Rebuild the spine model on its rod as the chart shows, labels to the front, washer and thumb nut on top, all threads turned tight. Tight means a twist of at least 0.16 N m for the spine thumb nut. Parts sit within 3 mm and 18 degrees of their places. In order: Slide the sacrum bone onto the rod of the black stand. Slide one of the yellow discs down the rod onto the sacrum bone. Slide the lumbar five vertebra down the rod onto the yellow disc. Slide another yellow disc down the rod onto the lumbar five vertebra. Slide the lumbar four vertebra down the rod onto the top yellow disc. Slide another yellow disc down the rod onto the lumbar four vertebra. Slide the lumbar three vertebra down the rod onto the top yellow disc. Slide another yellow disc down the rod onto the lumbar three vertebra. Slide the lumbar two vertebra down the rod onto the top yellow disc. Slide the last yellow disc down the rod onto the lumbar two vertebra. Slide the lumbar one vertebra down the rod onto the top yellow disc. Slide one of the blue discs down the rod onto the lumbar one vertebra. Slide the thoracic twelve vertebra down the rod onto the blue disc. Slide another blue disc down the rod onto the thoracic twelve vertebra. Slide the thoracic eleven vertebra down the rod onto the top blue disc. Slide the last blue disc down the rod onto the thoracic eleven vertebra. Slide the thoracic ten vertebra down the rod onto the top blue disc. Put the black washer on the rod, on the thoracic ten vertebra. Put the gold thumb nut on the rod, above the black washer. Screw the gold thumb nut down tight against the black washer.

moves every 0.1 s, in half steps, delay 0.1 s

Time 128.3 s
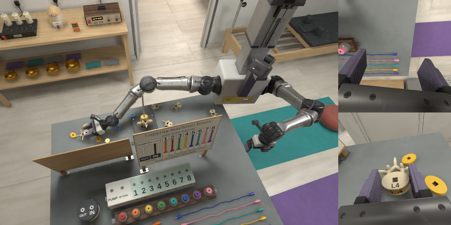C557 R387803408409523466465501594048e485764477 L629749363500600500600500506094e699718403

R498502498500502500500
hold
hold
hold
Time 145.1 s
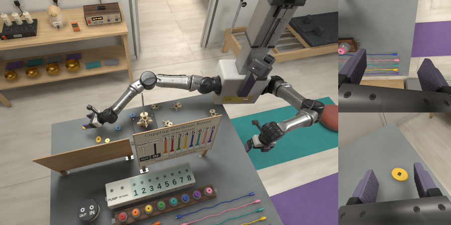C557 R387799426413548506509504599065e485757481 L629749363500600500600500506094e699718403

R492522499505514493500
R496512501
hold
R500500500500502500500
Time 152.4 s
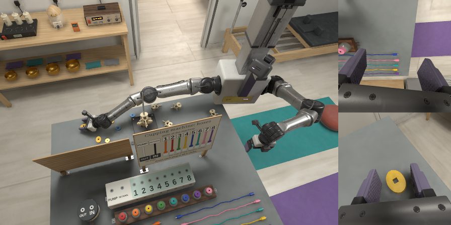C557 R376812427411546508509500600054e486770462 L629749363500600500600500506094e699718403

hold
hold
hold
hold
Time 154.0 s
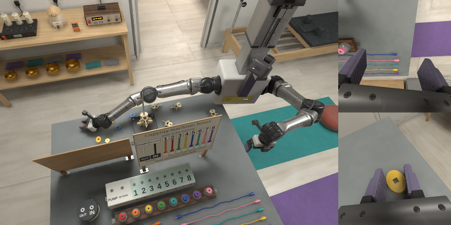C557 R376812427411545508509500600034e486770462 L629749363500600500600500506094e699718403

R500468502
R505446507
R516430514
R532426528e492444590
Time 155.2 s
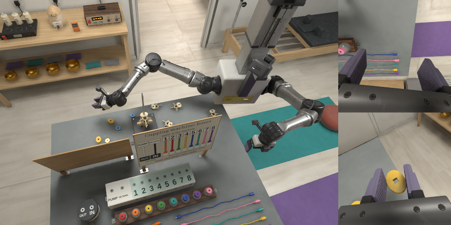C557 R403773447411545510511500599034e491743507 L629749363500600500600500506094e699718403

R546408526500502498500e524472541
R547408520500504500500e522470531 L500500500
R548408512e521468523
R553410503500502500500
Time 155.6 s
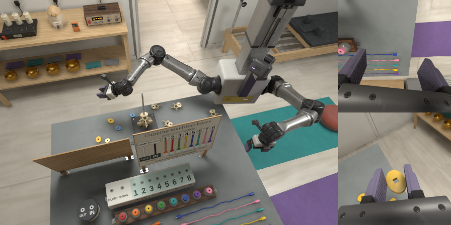C557 R414753452411545511513500599034e497736516 L629749363500600500600500506094e699718403

R560414496500502500500
R567420485500504500500
R569424476
R572430468
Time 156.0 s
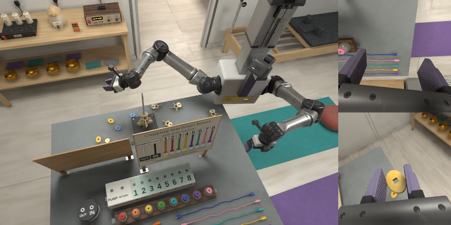C557 R428735451412545513515500599034e501728519 L629749363500600500600500506094e699718403

R574434464500502498500
R575440457e499472466
R578446451500502500500
R580452449
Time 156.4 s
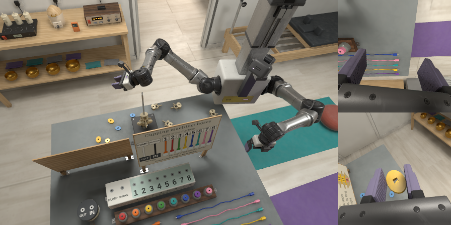C557 R444721442412546514516500599034e502721514 L629749363500600500600500506094e699718403

R582456450e523438463
R587464456e530434466
R590476462
R585498474
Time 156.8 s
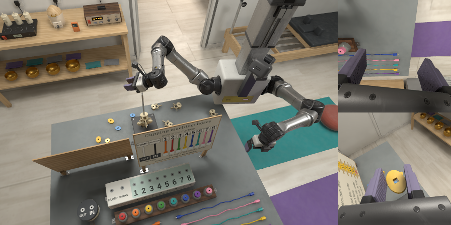C557 R463712433412545514516500599034e506710506 L629749363500600500600500506094e699718403

R573514488e519472491
R552522497e527470502
R533522502e519482505
R514514502
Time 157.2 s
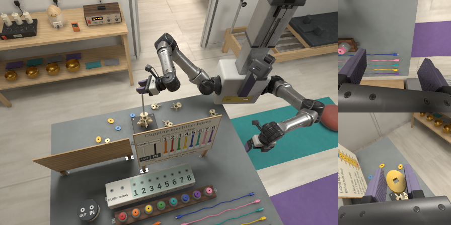C557 R477715430412545514516500599034e510704504 L629749363500600500600500506094e699718403

hold
hold
R500510500
R500518498
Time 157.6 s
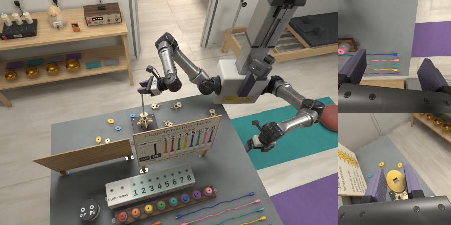C557 R478716431412545514516500599034e511703505 L629749363500600500600500506094e699718403

R500520498
R500518500
R500514500
R498510500
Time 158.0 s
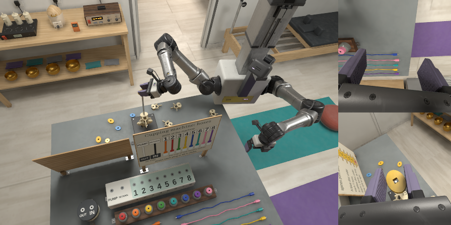C557 R478720430412545514516500599034e510704505 L629749363500600500600500506094e699718403

hold
R500502500
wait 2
R500512500
R500524500
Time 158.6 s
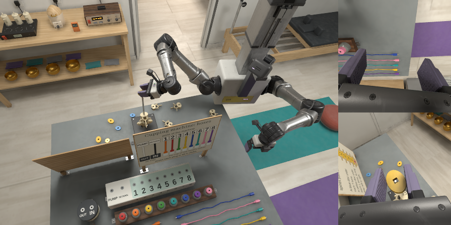C557 R478721430412545514516500599034e509705505 L629749363500600500600500506094e699718403

R500532500
R500540500502498498500
R500558500
R500574500500500500500e493504495
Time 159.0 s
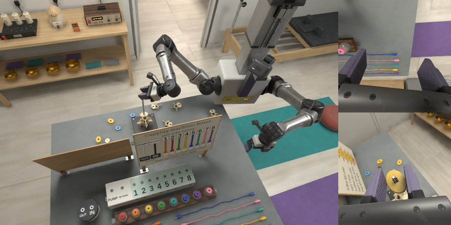C557 R478728430412546514515500599034e507707505 L629749363500600500600500506094e699718403

R500588500e499496490
R500596502e490508485
R500600502
R500598502
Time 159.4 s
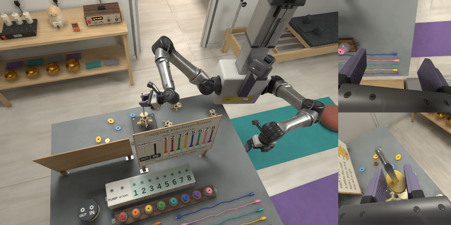C557 R478746430412546514515500599034e505709503 L629749363500600500600500506094e699718403

R500590500e489504467
R500578502e495494464
R500560502
R500542502
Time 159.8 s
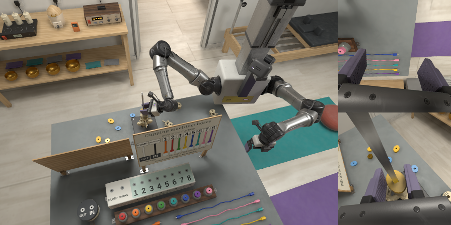C557 R478766430412545513515500599034e502711496 L629749363500600500600500506094e699718403

R498528502
R498518502
hold
R500502502
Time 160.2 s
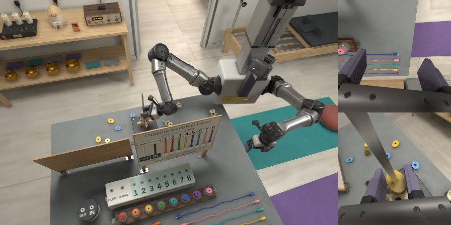C557 R478773430412546513515500599034e500713494 L629749363500600500600500506094e699718403

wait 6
R500500502500500500518
hold
hold
hold
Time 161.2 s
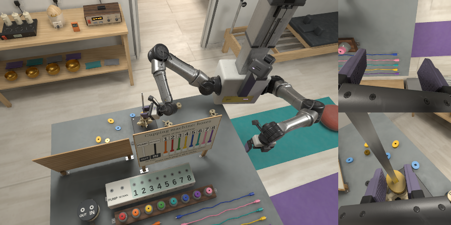C557 R478773430412545513515500599034e500713493 L629749363500600500600500506094e699718403

hold
hold
hold
hold
